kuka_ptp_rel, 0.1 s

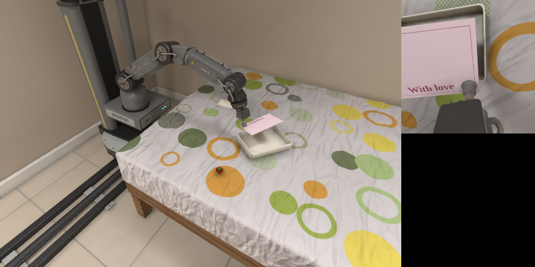R joints -6 49 -16 55 15 56 24, 747 -21 83, 35 -1 -94, -50 -85 -18, 0. Torso joints 56. Base. Camera 959 -761 674, -39 66 -65, 86 51 0

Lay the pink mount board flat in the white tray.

PTP_REL {A1 1.35, A2 5.47, A3 0.25, A4 -8.89, A5 -0.07, A6 6.98, A7 0.93}
